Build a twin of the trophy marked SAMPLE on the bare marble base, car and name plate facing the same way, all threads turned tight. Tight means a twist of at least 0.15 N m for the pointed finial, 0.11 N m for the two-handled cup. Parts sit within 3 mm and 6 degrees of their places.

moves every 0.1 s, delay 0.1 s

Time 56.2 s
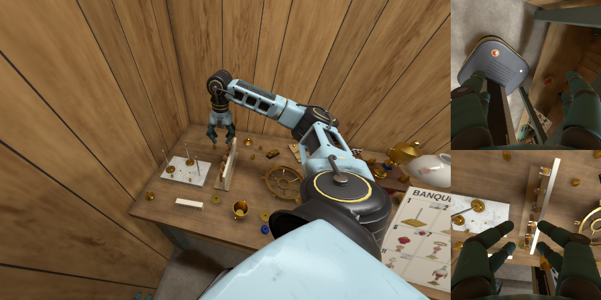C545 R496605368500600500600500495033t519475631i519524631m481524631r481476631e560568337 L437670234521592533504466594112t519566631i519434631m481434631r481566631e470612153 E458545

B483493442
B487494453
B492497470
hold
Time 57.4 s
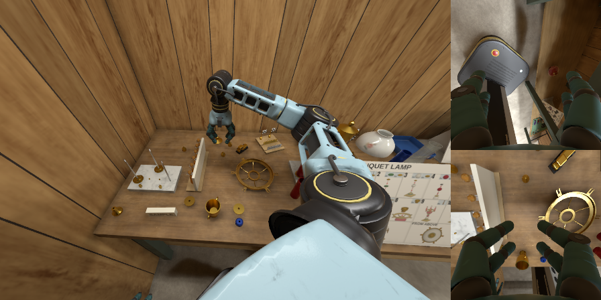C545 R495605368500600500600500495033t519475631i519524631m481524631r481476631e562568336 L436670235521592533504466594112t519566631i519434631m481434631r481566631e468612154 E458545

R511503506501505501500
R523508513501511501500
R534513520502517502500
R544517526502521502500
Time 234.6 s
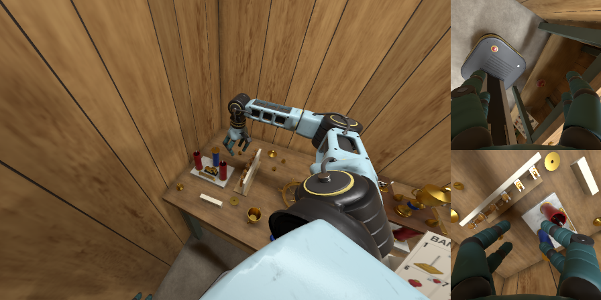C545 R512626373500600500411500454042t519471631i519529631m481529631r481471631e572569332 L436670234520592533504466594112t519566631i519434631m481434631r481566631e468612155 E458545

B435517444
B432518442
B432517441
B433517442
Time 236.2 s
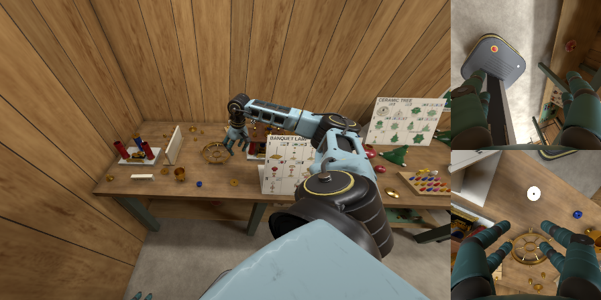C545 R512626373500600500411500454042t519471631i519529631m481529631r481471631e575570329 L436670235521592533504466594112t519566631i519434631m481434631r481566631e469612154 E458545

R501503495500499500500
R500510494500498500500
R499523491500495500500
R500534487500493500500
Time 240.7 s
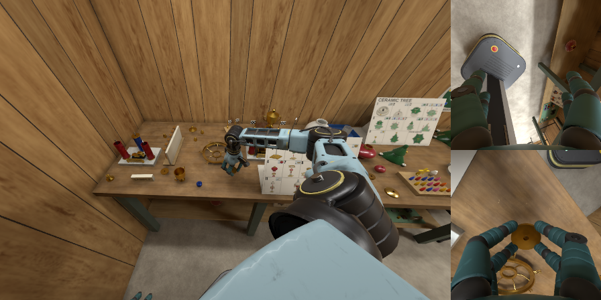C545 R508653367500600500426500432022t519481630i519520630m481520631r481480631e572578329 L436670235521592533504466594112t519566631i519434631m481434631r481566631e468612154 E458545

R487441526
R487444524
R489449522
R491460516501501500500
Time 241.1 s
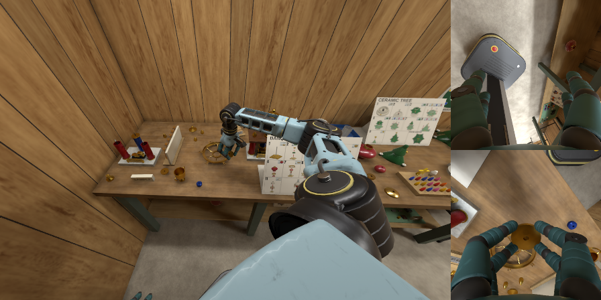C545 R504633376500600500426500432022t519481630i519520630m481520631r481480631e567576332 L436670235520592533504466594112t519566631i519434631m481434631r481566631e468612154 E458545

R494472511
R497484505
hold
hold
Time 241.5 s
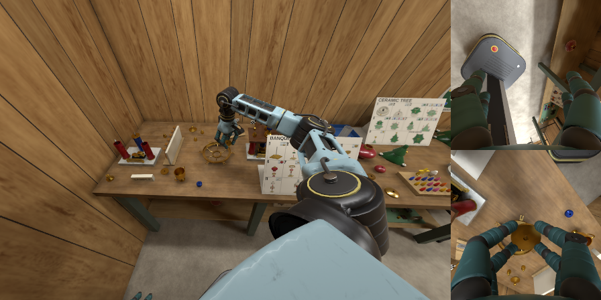C545 R502622381500600500426500433022t519481630i519520630m481520631r481480631e562574334 L436670235521592533504466594112t519566631i519434631m481434631r481566631e468612154 E458545

hold
hold
B502500502
B508500507
B517500514
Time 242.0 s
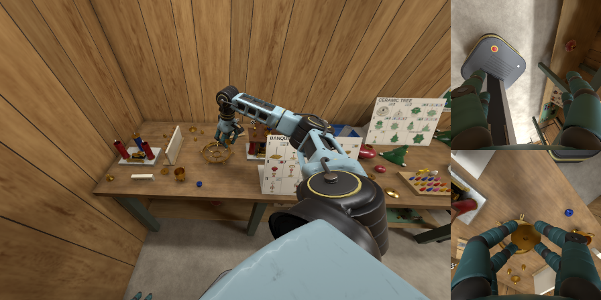C545 R502622381499600501426500433022t519481630i519520630m481520631r481480631e562574334 L436670235520592533504466594112t519566631i519434631m481434631r481566631e468612154 E458545

Rt499508498r500516494 B526500522
R497501502499500499500 B534500530
B542501537
R498500500 B549501542
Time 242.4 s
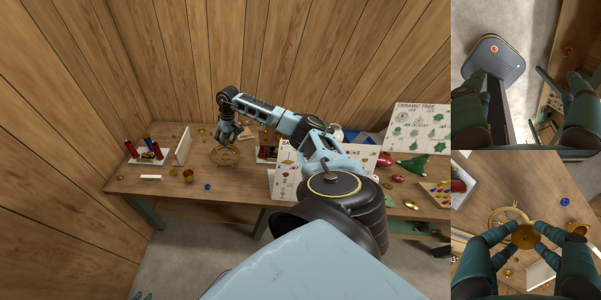C545 R501622381499600501426500433022t519481630i519520630m481520631r481480631e561574335 L436670235520592533504465594112t519566631i519434631m481434631r481566631e468612155 E458545

B555501547
B559502551
B561502554
B563502555
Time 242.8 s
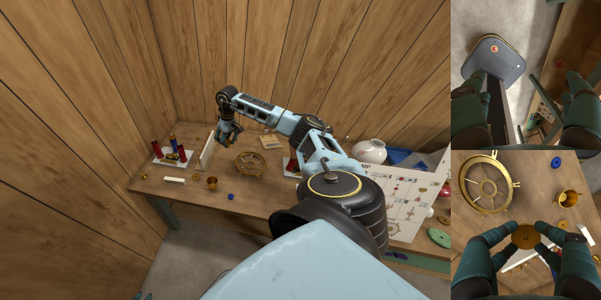C545 R501622381500600500426500433022t519481630i519520630m481520631r481480631e561574335 L436670235520592533504466594112t519566631i519434631m481434631r481566631e468612154 E458545

B564502556
B563503555
B560502553
B556502549
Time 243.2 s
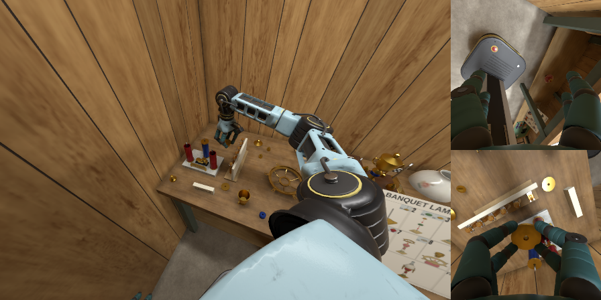C545 R501622381500600500426500433022t519481630i519520630m481520631r481480631e561574334 L436670235521592533504466594112t519566631i519434631m481434631r481566631e468612154 E458545

B552501545
B546501540
B538500534
B530500526
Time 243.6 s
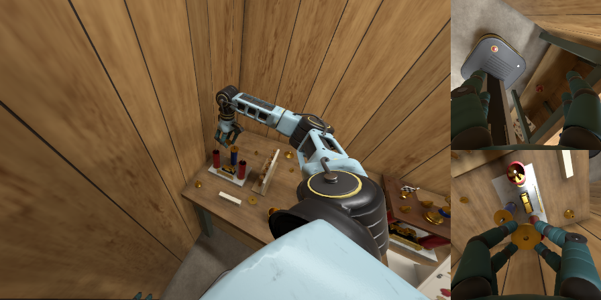C545 R502622381500600500426500433022t519481630i519520630m481520631r481480631e563574334 L437670234521592533504466594112t519566631i519434631m481434631r481566631e469612153 E458545

B522500519
B513500511
hold
hold
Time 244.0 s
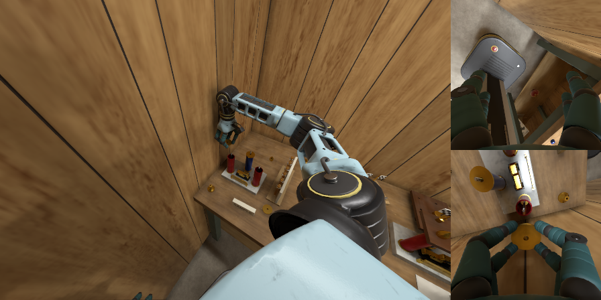C545 R502622380500600500426500433022t519481630i519520630m481520631r481480631e563574333 L437670234521592533504466594112t519566631i519434631m481434631r481566631e469612153 E458545

hold
hold
hold
hold
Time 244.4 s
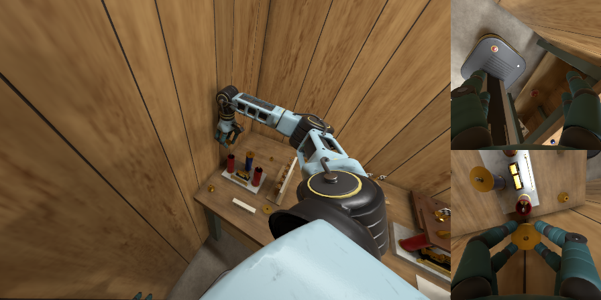C545 R502622381500600500426500433022t519481630i519520630m481520631r481480631e561574335 L436670235520592533504465594112t519566631i519434631m481434631r481566631e468612154 E458545

hold
hold
hold
hold
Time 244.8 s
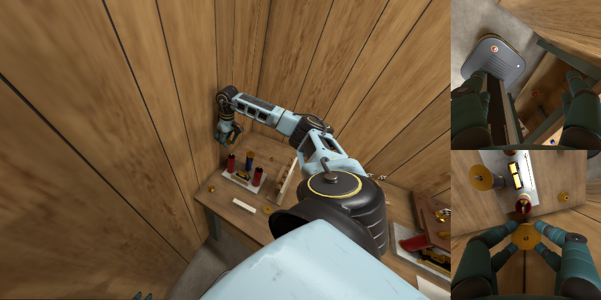C545 R502622381500600500426500433022t519481630i519520630m481520631r481480631e562574334 L436670235521592533504466594112t519566631i519434631m481434631r481566631e468612154 E458545

hold
R504500497
R508501494
R511505493500501500500
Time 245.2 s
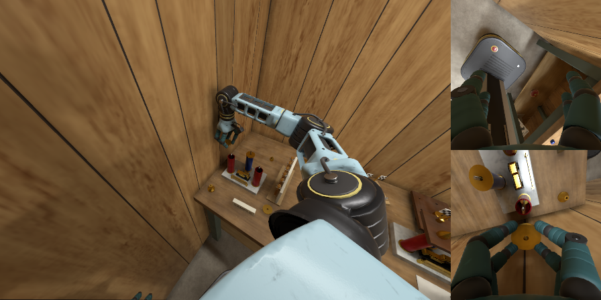C545 R502622381500600500426500433022t519481630i519520630m481520631r481480631e562574334 L436670235521592533504466594112t519566631i519434631m481434631r481566631e468612154 E458545

R511508494
R504509498
R498506502
R495503503
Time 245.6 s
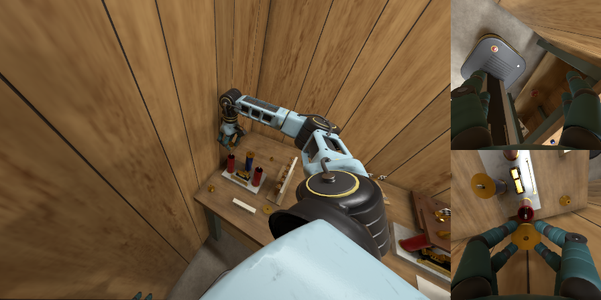C545 R505624380500600500425500434022t519481630i519520630m481520631r481480631e565574333 L436670235521592533504466594112t519566631i519434631m481434631r481566631e468612154 E458545

hold
hold
hold
hold
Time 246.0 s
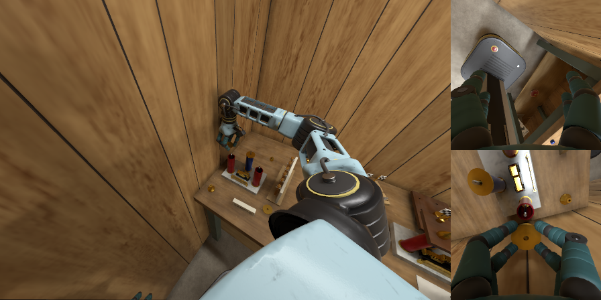C545 R504625380500600500425500434022t519481631i519520630m481520631r481480631e564575334 L436670235521592533504466594112t519566631i519434631m481434631r481566631e468612154 E458545

hold
R502502497
R505505494
R509510490
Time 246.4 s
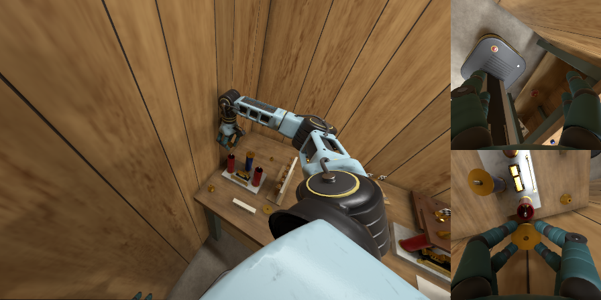C545 R504625380500600500425500434022t519481631i519520630m481520631r481480631e564575334 L436670235521592533504466594112t519566631i519434631m481434631r481566631e468612154 E458545

R511514487
R509515489t500507498i500485494
R505513493
R502508496
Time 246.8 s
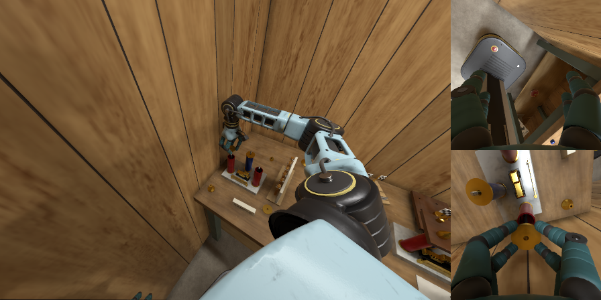C545 R507630377500600500425500434022t519481631i519520630m481520631r481480631e568574332 L436670235521592533504466594112t519566631i519434631m481434631r481566631e468612154 E458545

hold
hold
hold
hold
hold
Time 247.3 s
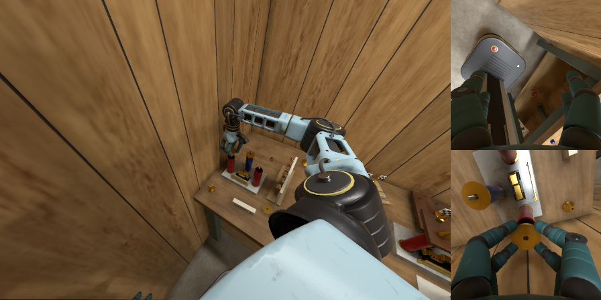C545 R507632377500600500425500434022t519481631i519519630m481520631r481480631e569574331 L436670235521592533504466594112t519566631i519434631m481434631r481566631e468612154 E458545

R500501499
R500503499
R500504499
R500505499
R500504499
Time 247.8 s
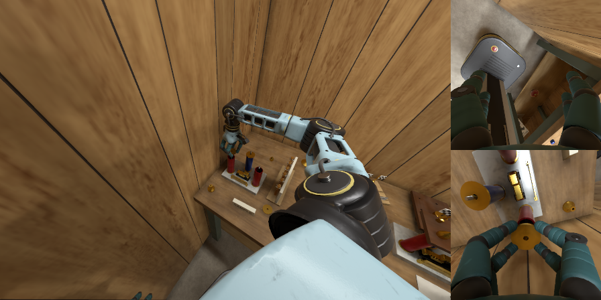C545 R507633377500600500425500434022t519481631i519519630m481520631r481480631e569575331 L436670235521592533504466594112t519566631i519434631m481434631r481566631e468612154 E458545

hold
R500501498
hold
hold
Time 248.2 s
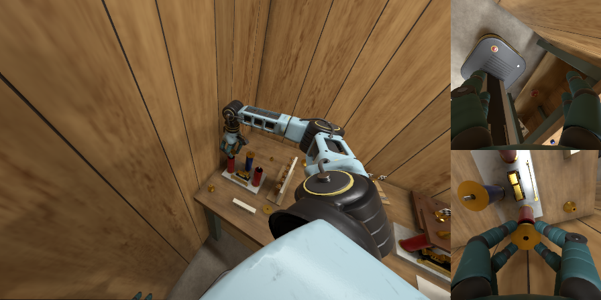C545 R507634377500600500425500434022t519481631i519519630m481520631r481480631e569575331 L436670235521592533504466594112t519566631i519434631m481434631r481566631e468612154 E458545

R500499499
R500500499
R500504499
R500510499
R500514499
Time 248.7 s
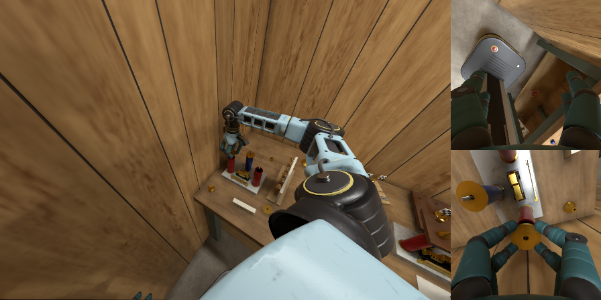C545 R507635377500600500425500434022t519481631i519519630m481520631r481480631e569575331 L436670235521592533504466594112t519566631i519434631m481434631r481566631e468612154 E458545

R500515499
R500510499
hold
hold
